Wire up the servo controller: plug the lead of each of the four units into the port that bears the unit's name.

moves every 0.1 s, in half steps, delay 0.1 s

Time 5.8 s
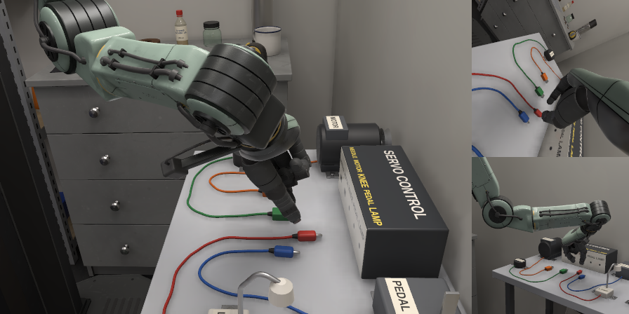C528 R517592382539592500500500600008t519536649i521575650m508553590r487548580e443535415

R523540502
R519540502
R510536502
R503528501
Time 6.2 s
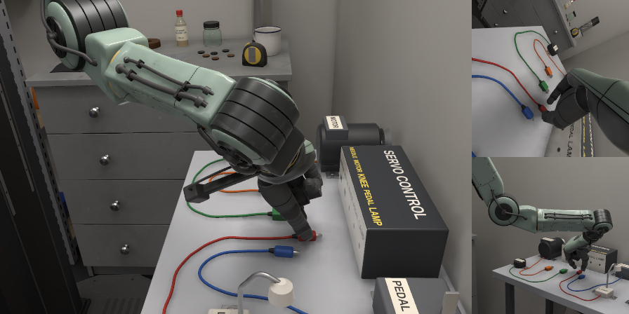C528 R522601382538593501499499600008t519536649i521575650m508553590r487548580e447533412

R500514500
R502504499
hold
hold
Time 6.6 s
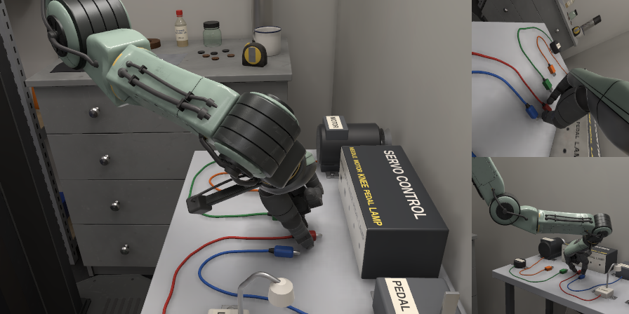C528 R522603382538592501499500600008t519537649i521576650m508553590r487548580e447532412

Rt500502500i500498500
Rt500505500i500495500
hold
Rt500505500i501494500
Rt500502500i501494500
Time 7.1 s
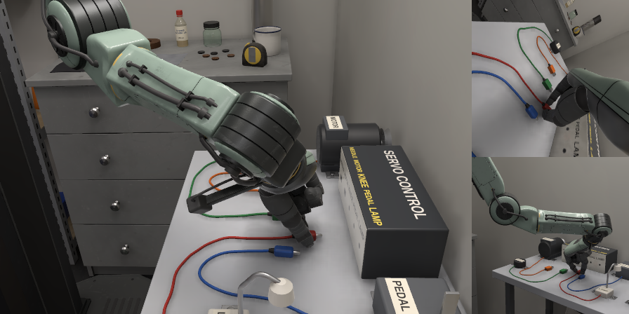C528 R522603382538592501499500600002t519541649i521572651m508552590r487548580e447533412

Rt501503499i501496499m500500499r500500499
Rt501508498i501492497m500500497r500500497
Rt502513496i502488495m500499496r500500496
R500498500t501513496m500500496
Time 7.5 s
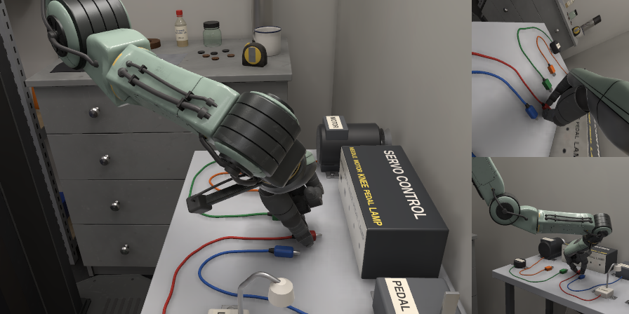C528 R522603382538592501499500600001t519541649i521569650m508552588r487548577e447533412

R500482500t501510497i502491497m500500496r500500496
R500464496t501506499i501495499m500500496
R507464474498504501500m500500496r500500497
R514472453500508500500i500494498m500500496r500501497
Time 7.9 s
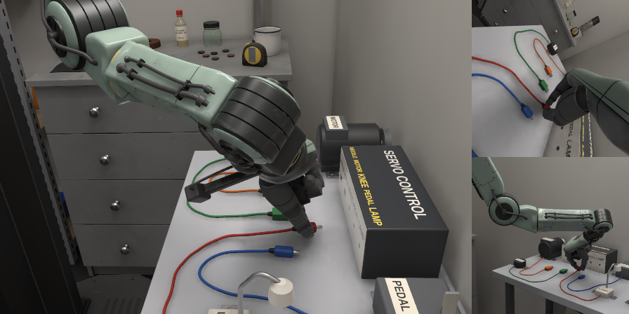C528 R522597380538593500500500600001t519542649i522570651m508552583r487548573e447532411

R519486441500510500500m500500496r500501497
R519498441501510502500t501506498m500501497
R523502461500506500500t501507498i501493498r500501498
R524502481500504500500t501508498i501492498m500501499
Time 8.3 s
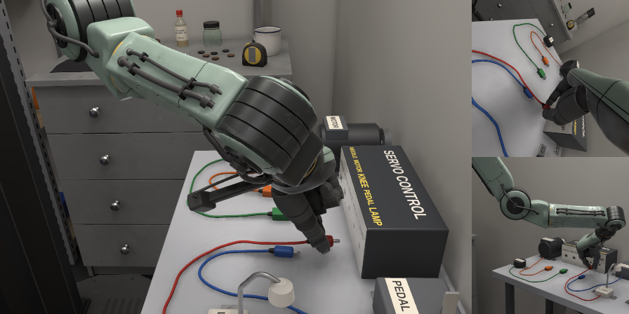C528 R527596368538593498506499600001t519541649i521570650m508553579r487550570e453526402

R515500495498502501500t501509497i501490497m500500498r500501498
Rt501511497i502489497m500500498r500501498
Rt501507498i501493498
Rt501506498i501494498r500501500
